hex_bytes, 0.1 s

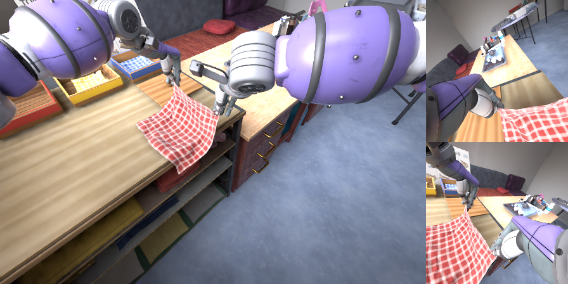R 13 322 380, -25 97 5, 16 0 99, 0, tips 12 45 124, 21 48 125, 4 51 127, -13 47 122. L -119 324 516, 6 100 -4, -51 0 -86, 0, tips 13 -53 120, 23 -49 125, 3 -53 128, -13 -47 122. Base. Head 0 50. Camera 437, 0 77 64, 100 0 0

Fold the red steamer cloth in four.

81D7D980A7DD80E815FFF8008008008008008008008008008008008007F28347FF800800800FFF800800800800800800800800800800800800800800800800800
